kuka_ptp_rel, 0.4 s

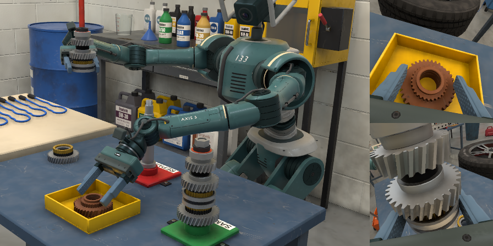R joints 86 27 -64 58 -44 64 -60, 622 -37 1053, 11 96 -26, 99 -12 0, 72. L joints 88 44 -101 68 41 -48 -107, 721 398 842, 76 31 -58, 39 -92 1, 74. Torso joints 258. Base. Camera 1039 1483 1362, -43 -85 -29, -90 44 4

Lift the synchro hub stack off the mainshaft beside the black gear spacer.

R: PTP_REL {A1 -0.35, A2 -0.30, A3 1.00, A4 -0.21, A5 -0.94, A6 0.42, A7 0.37}
R: GRIP(61.6)
L: PTP_REL {A1 7.89, A2 -0.55, A3 -0.52, A4 0.89, A5 10.11, A6 -0.79, A7 -10.54}
L: GRIP(110.0)
SET_torso({t1 -0.8})
